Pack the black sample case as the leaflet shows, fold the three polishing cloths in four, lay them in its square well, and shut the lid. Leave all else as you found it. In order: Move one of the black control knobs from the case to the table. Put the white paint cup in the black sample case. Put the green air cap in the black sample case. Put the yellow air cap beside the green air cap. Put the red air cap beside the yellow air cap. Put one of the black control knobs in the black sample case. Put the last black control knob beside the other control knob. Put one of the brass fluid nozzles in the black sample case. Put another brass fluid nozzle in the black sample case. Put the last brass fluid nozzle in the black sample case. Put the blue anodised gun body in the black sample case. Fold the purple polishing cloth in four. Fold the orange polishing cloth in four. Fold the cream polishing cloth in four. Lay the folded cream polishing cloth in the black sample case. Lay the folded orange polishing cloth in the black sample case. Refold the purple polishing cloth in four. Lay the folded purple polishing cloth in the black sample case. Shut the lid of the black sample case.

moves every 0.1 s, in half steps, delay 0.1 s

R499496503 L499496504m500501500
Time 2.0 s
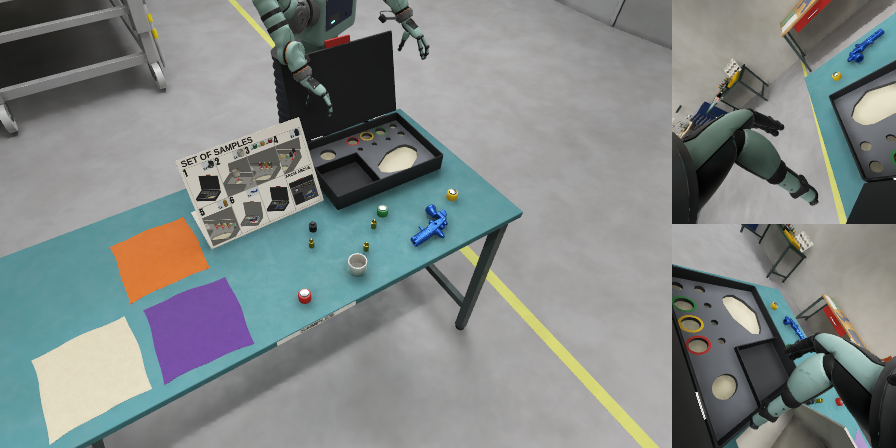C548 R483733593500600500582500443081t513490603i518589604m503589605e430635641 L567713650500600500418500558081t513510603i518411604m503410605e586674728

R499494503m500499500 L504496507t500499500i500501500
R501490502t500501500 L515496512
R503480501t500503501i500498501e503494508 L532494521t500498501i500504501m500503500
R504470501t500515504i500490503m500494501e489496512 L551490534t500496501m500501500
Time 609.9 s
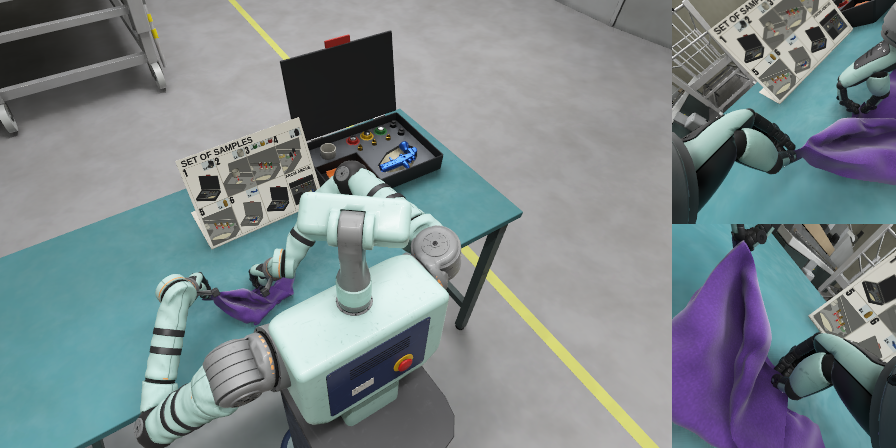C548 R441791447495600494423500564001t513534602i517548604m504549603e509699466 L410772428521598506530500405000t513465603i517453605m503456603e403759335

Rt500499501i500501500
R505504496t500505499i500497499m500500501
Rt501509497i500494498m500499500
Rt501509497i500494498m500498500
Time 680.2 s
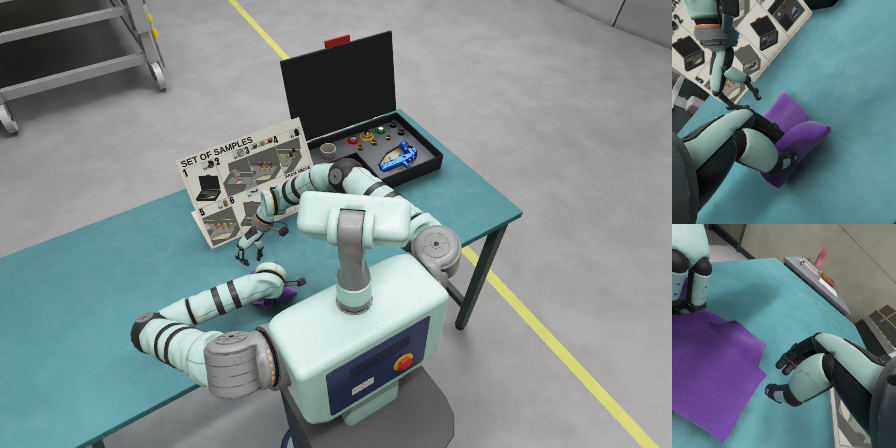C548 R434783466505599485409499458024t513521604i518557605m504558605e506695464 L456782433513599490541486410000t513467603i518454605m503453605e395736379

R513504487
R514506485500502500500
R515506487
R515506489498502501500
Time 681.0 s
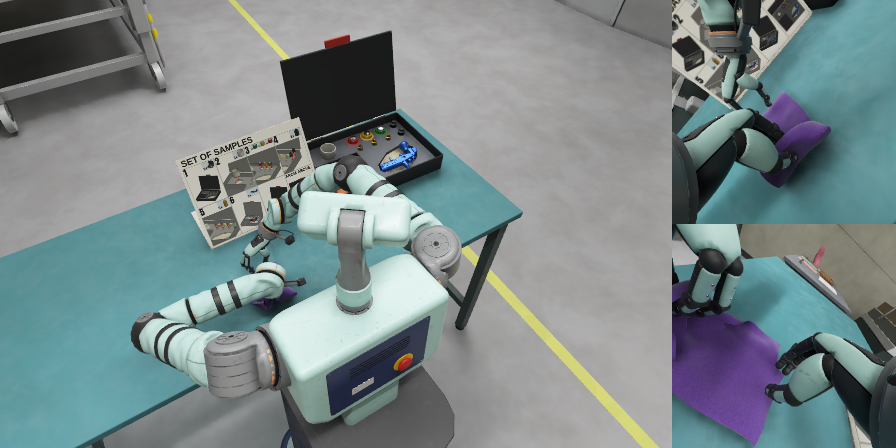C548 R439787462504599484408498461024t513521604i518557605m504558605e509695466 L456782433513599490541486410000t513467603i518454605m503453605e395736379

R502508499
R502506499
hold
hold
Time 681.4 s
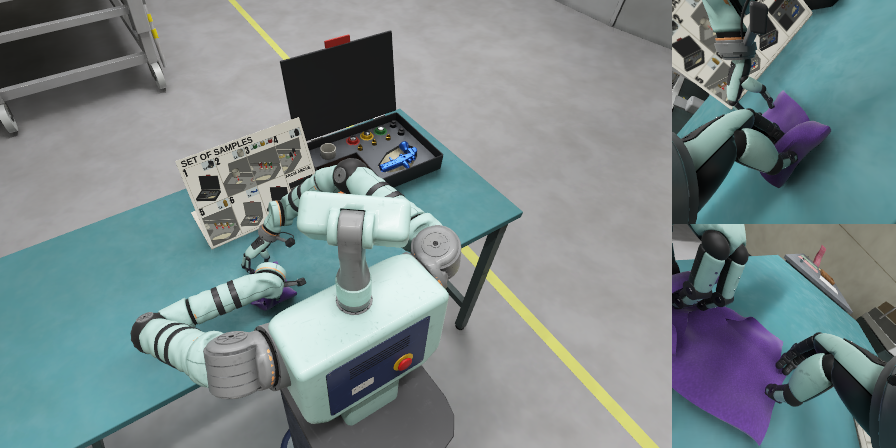C548 R439790462505599484408498461024t513521604i518557605m504558605e509697466 L456782433513599490541486410000t513467603i518454605m503453605e395736379

R501498497
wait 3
R504498499
R504500499
R503502497
R501502497
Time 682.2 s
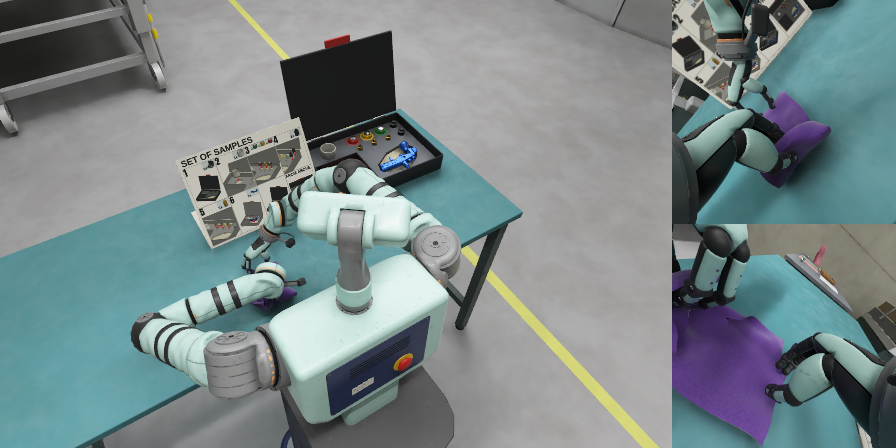C548 R439790462505599484408498461024t513521604i518557605m504558605e509698466 L456782433513599490541486410000t513467603i518454605m503453605e395736379

R501504497
hold
Rt499500501
Rm499501501
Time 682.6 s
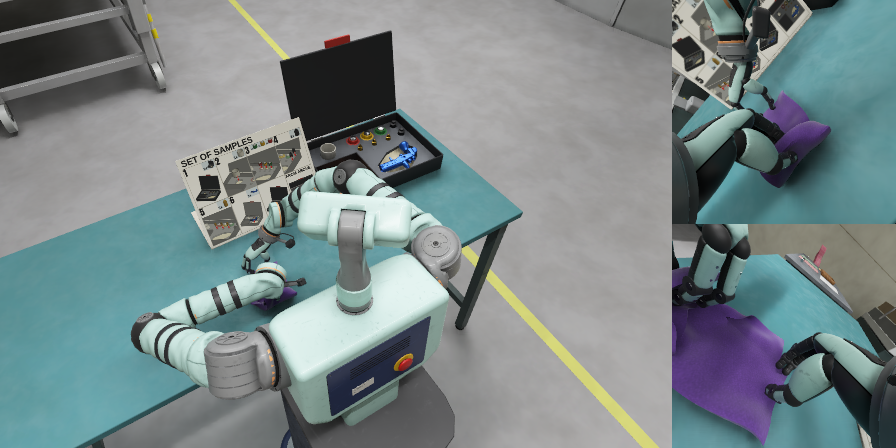C548 R439790462504599485408498461024t513521604i518557605m504557605e508698466 L456782433513599490541486410000t513467603i518454605m503453605e395736379

hold
Rm499502501
Rm500502501
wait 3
R504502499501500502500
Rm500502501
R504504499499500503500t500501500i500499500m500499500
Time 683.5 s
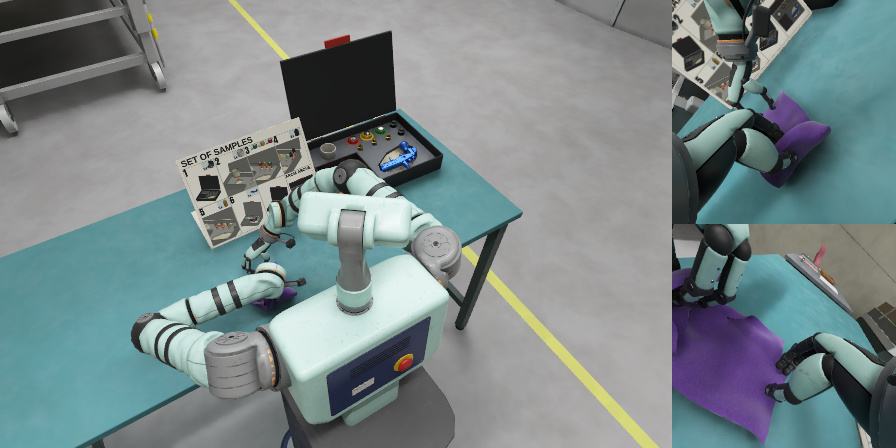C548 R439790462504599485408498461024t513521605i518557605m503558605e509698466 L456782433513599490541486410000t513467603i518454605m503453605e395736379

hold
R504504499t500502500
R504502499t500509498i500495499m500497499
R506504498t501516495i500490497m500495498
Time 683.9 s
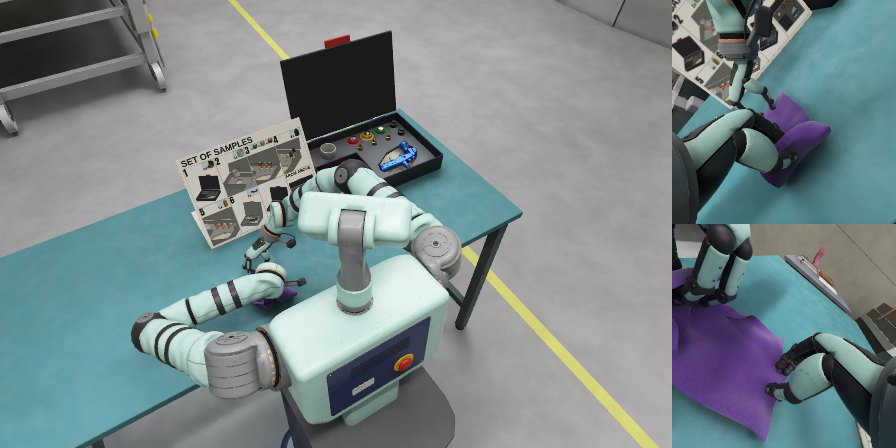C548 R439790462503599485408497461021t513523605i518556605m503557605e509698467 L456782433513599490541486410000t513467603i518454605m503453605e395736379

Rt501519494i500488497m500494498
R504500501t501513495m500495499
R506500500t501508497
R506502500t501507498i499494498m500497500
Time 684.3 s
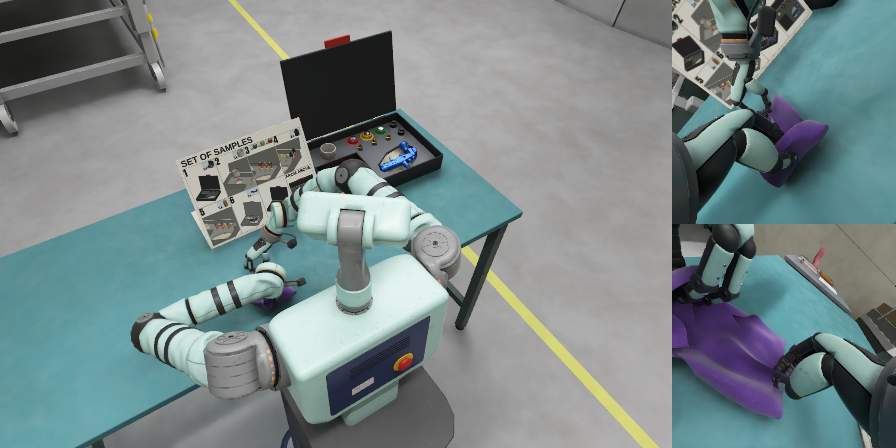C548 R440791462503599484408497461000t513537601i518549604m503550603e510698467 L456782433513599490541486410000t513467603i518454605m503453605e395736379

R506502500i499493497
R506504500t501508497i499492497m500497500
hold
R506504500i500491497
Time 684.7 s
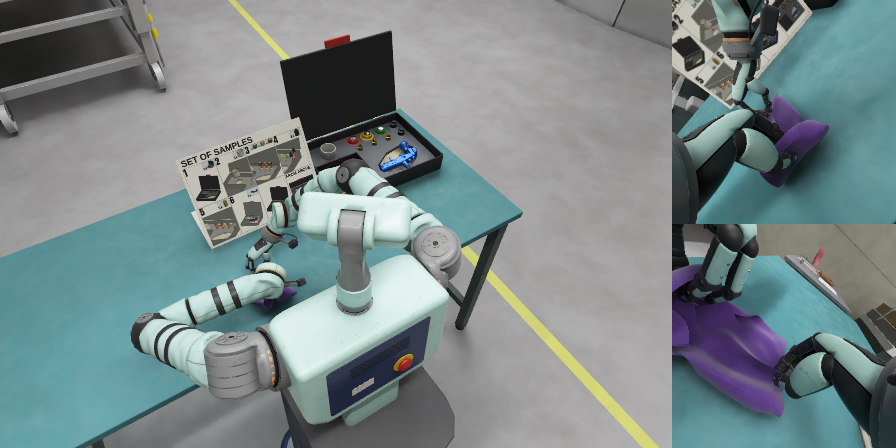C548 R440791462503599484408496461000t513538601i517549604m503549603e510699468 L456782433513599490541486410000t513467603i518454605m503453605e395736379

R507504502
hold
Rt501508497m500497500
hold
Rt501509497
Ri499490497
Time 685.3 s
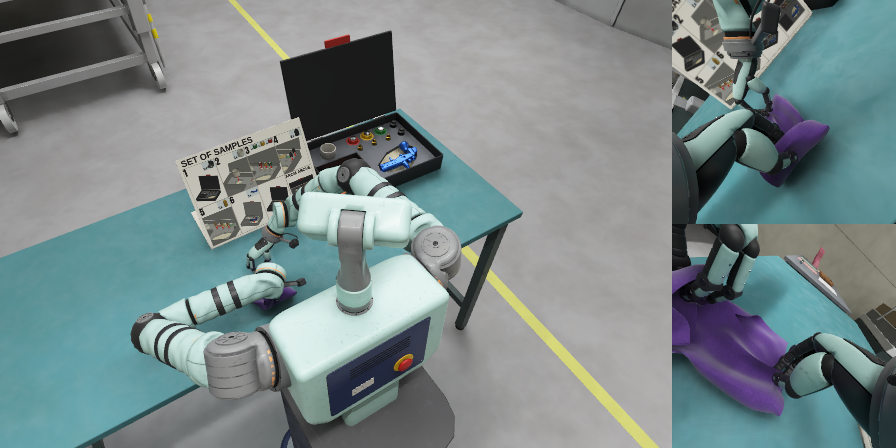C548 R441791462503599484408496461000t514537601i518549604m503548603e511699468 L456782433513599490541486410000t513467603i518454605m503453605e395736379

hold
Rt501509496
Rt501510496i499489496m501496500
R502496499
R504492499
R504488499
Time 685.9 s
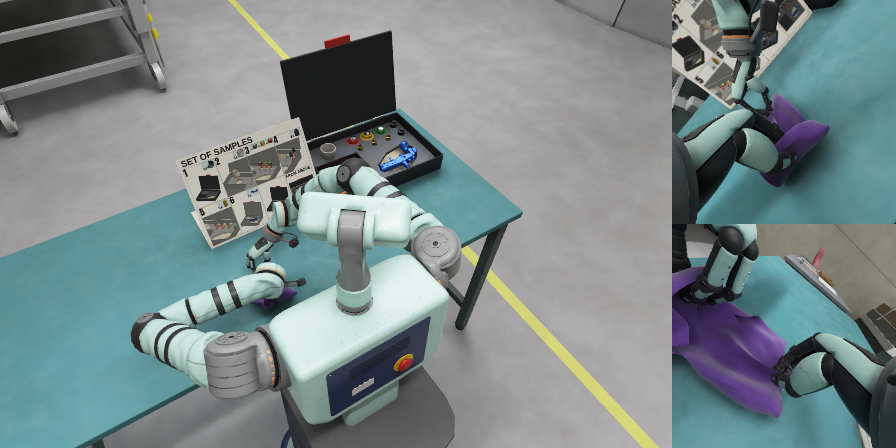C548 R441790463503599484408497461000t514537602i518549605m504548604e511698468 L456782433513599490541486410000t513467603i518454605m503453605e395736379

R503482497t501511495i499489496m500496498
R501480496
R499480496t501512495
R497480497
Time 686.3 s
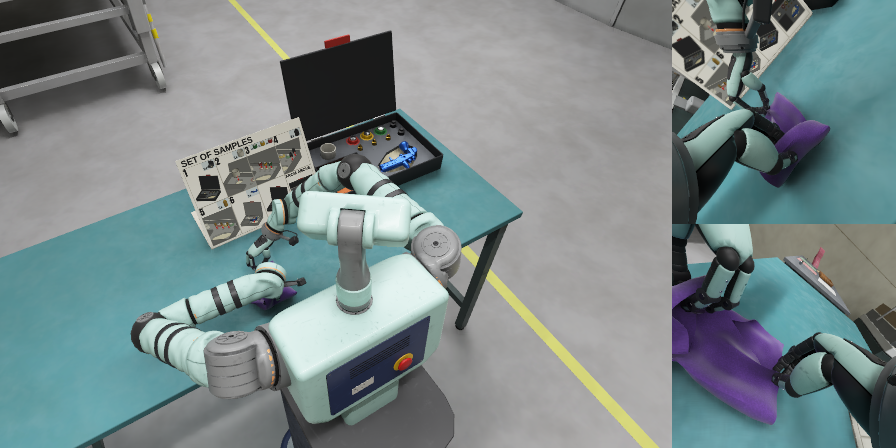C548 R441787462503599485408497461000t514537602i518548605m504547604e511695468 L456782433513599490541486410000t513467603i518454605m503453605e395736379

R497482497
R497484497m500496498
R497484497
R499488496
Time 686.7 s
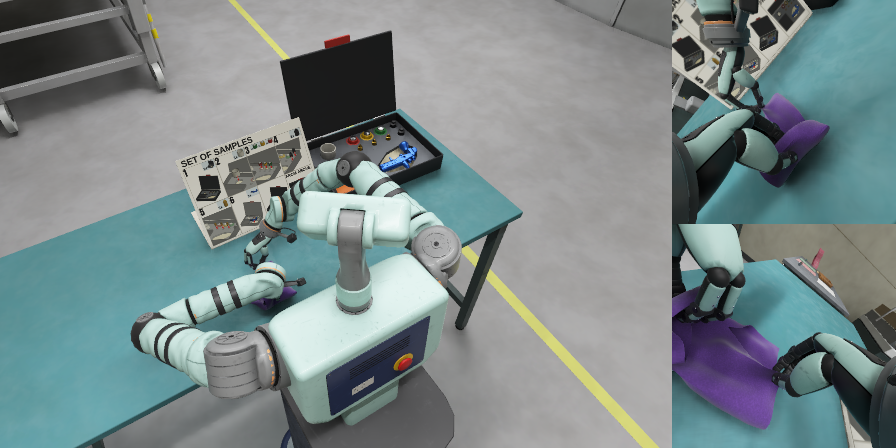C548 R440784462503599484408497461000t514537602i518548605m504547604e511693468 L456782433513599490541486410000t513467603i518454605m503453605e395736379

R499492498
R499492498
hold
hold
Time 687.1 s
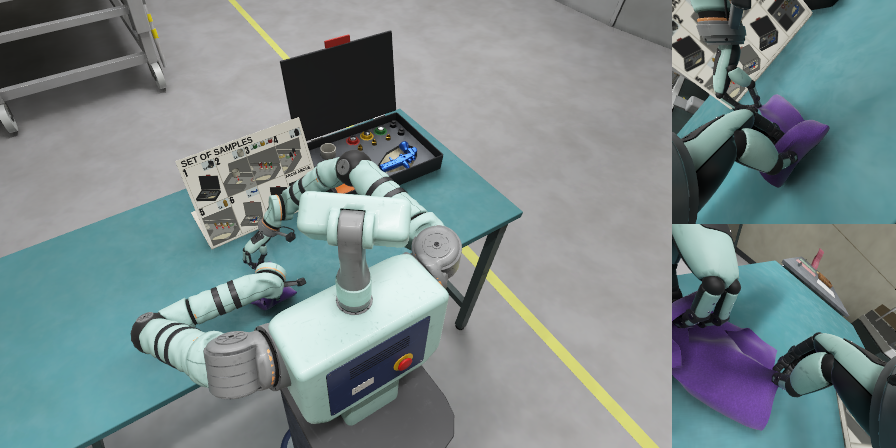C548 R439783462503599484408497461000t514537602i518548605m504547604e510691467 L456782433513599490541486410000t513467603i518454605m503453605e395736379

hold
R499492496
R494488494
R492486490
R492486490
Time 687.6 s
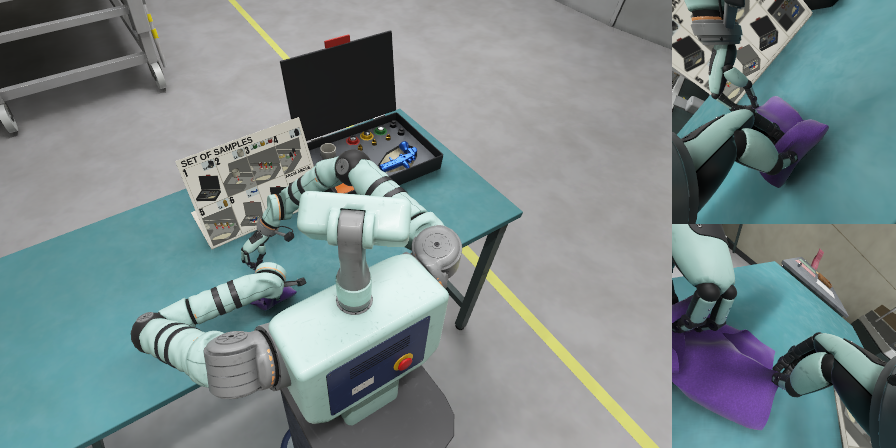C548 R438781461503599484408497460000t514537602i518548605m504547604e510691467 L456782433513599490541486410000t513467603i518454605m503453605e395736379

R491488490
R491490490
R490494489500498500500
R488500489500496500500
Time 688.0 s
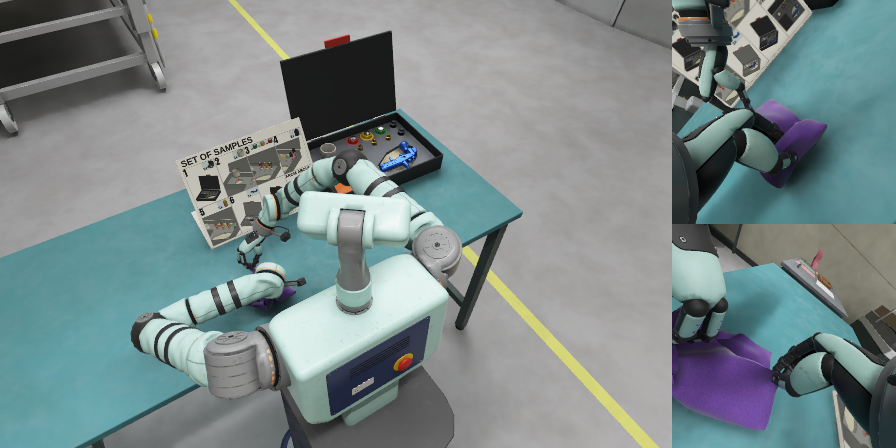C548 R436780459503599484408497460000t514537602i518548605m504547604e508689465 L456782433513599490541486410000t513467603i518454605m503453605e395736379

R487504487501496502500
R489504485501496502500
R489504487500496500500
R489506487500494500500
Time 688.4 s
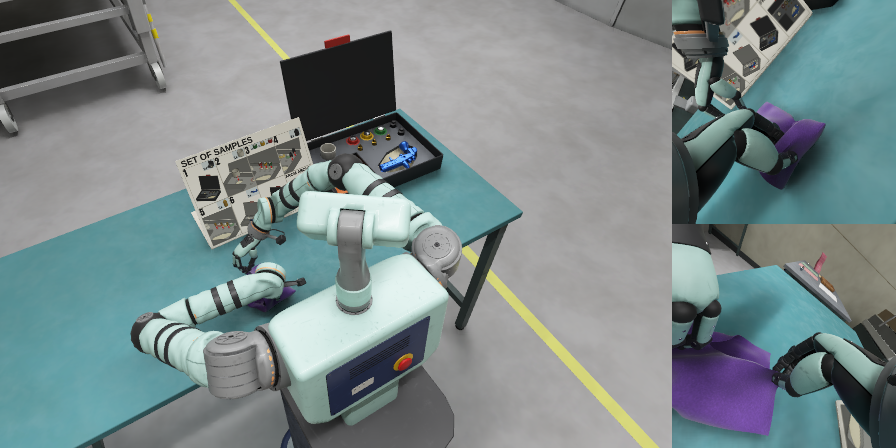C548 R433781457503599485409497458000t514537602i518548605m504547604e505691463 L456782433513599490541486410000t513467603i518454605m503453605e395736379

R491508490
R493510492500498500500
R496510493500496500500
R496510495
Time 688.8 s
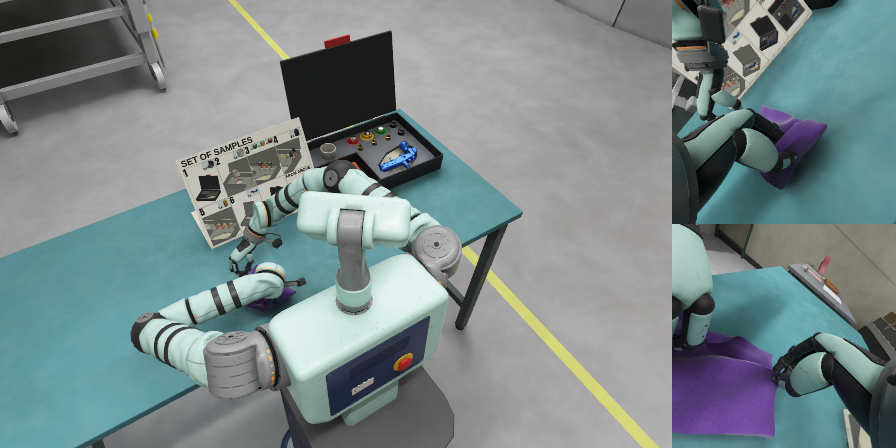C548 R430783454505599485411497454000t514537602i518548605m504547604e503694461 L456782433513599490541486410000t513467603i518454605m503453605e395736379

R498508494501498502500
R499506496e499522503
R499504496500498500500e503520501
R501502497e503516501
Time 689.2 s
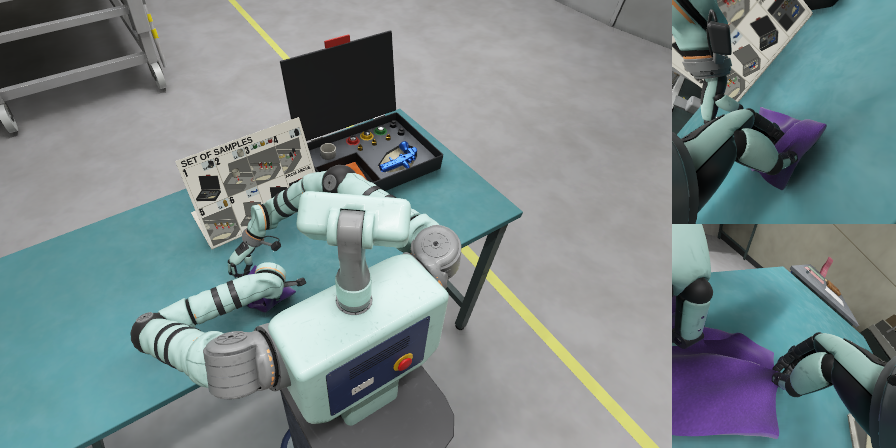C548 R429786454504599485412496453000t514537602i518548605m504547604e502698461 L456782433513599490541486410000t513467603i518454605m503453605e395736379

hold
hold
hold
hold
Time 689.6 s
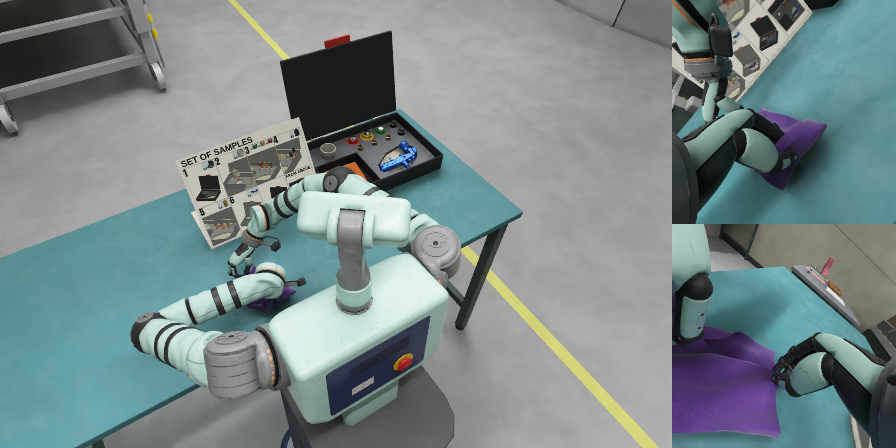C548 R429786454505599485412497452000t514537602i518548605m504547604e502699461 L456782433513599490541486410000t513467603i518454605m503453605e395736378

hold
R501486497497500499500
R501476497497498497500
R503472497497498497500e503492503
R503472495497498497500e506494504
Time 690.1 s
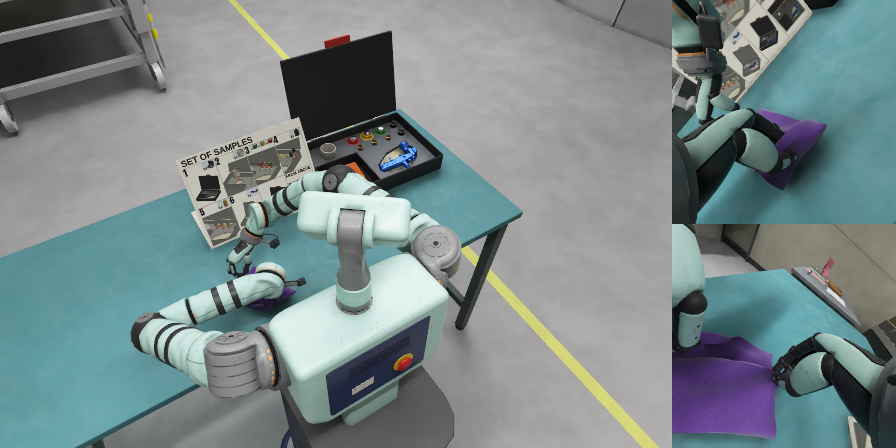C548 R429783453506598483412497452000t514537602i518548605m504547604e502698461 L456782433513599490541486410000t513467603i518454605m503453605e395736379

R503472495495498497500e500492500
R501472497496498499500e497490497
R501474496497498497500e497492497
R500476494497498497500e496492495
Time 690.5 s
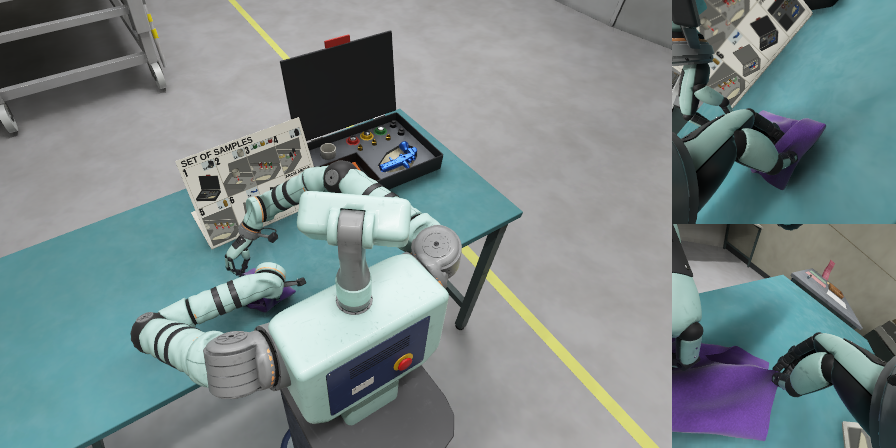C548 R429778453508598480413497451000t514537602i518548605m504547604e503695461 L456782433513599490541486410000t513467603i518454605m503453605e395736379

R497480491497498499500e494496494
R496484487497498499500
R494488483497498499500
R494490481497498499500
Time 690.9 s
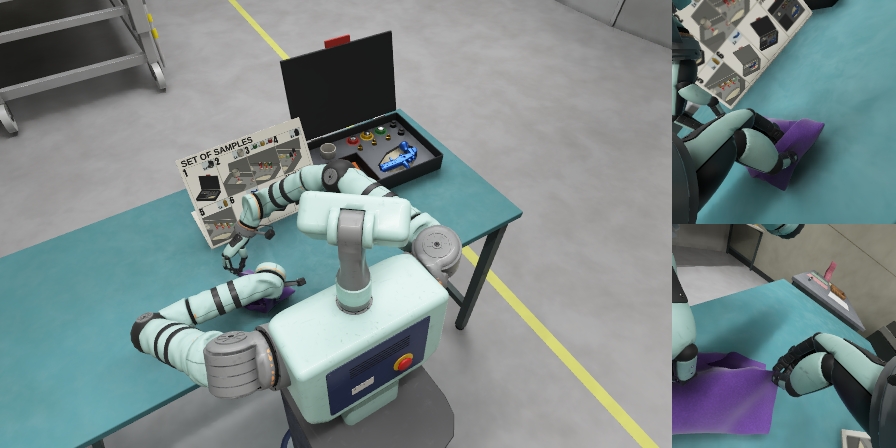C548 R428774451510597479414498450000t514537602i518548605m504547604e502693460 L456782433513599490541486410000t513467603i518454605m503453605e395736378

R494490483497500499500
R496490487497500499500
R497492491
R500494494
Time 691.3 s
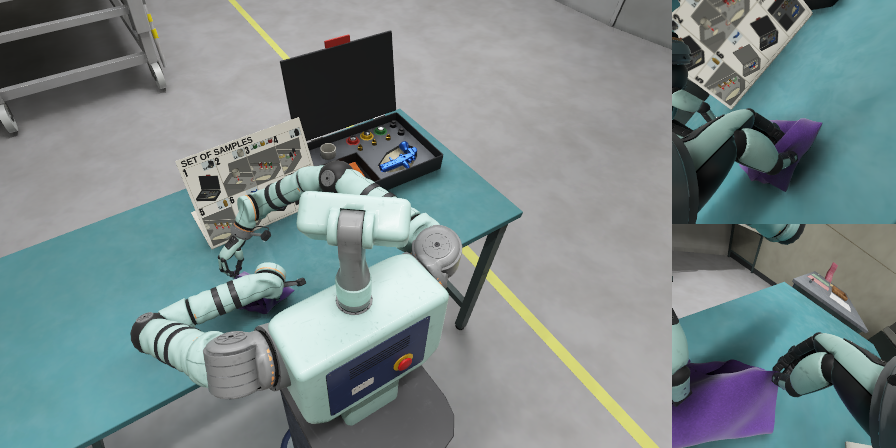C548 R426773447512597477414498449000t514537602i518548605m504547604e500692459 L456782433513599490541486410000t513467603i518454605m503453605e395736378

hold
hold
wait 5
R503508497
R503518495
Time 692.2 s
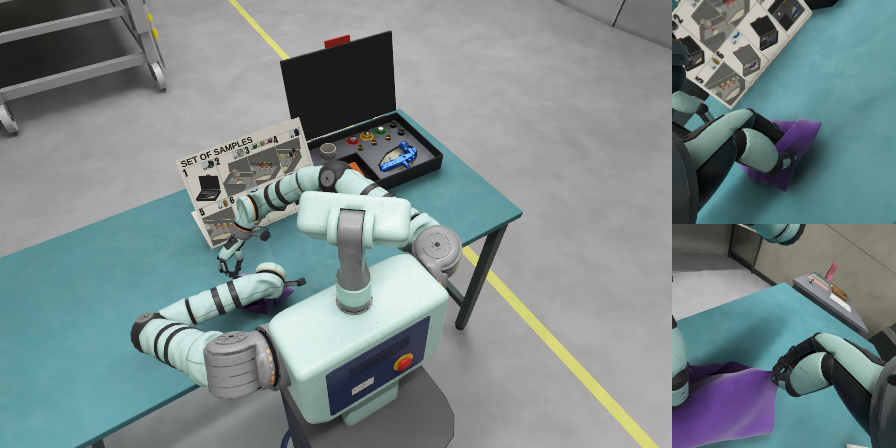C548 R426773447512597477414498449000t514537602i518548605m504547604e500692458 L456782433513599490541486410000t513467603i518454605m503453605e395736378

R503522495
R503522495
R501522496
R500522494
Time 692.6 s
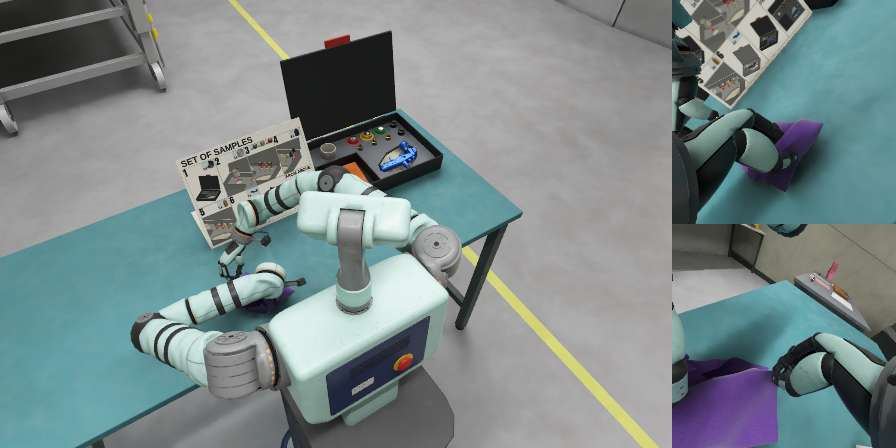C548 R426778446512597477414498449000t514537602i518548605m504547604e499696458 L456782433513599490541486410000t513467603i518454605m503453605e395736378

R502522493
R503522495
R503518495
R501514496e499526498
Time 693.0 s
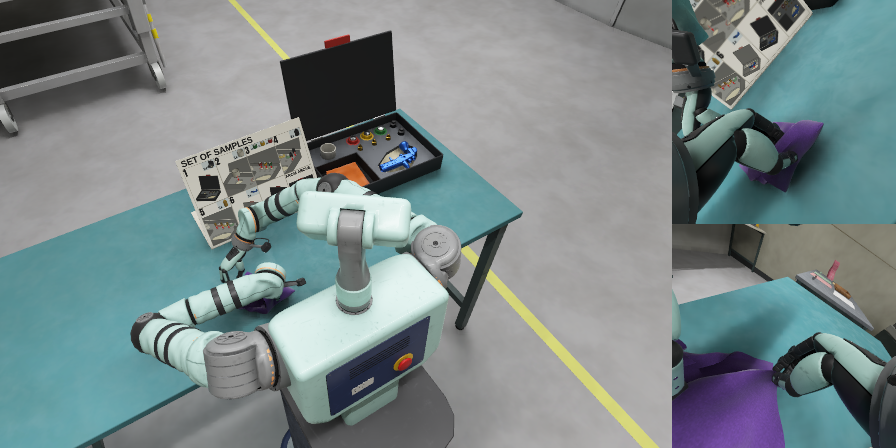C548 R425784445512597477414498449000t514537602i518548605m504547604e498701457 L456782433513599490541486410000t513467603i518454605m503453605e395736378

R501510497e503524501
R504506499
hold
hold
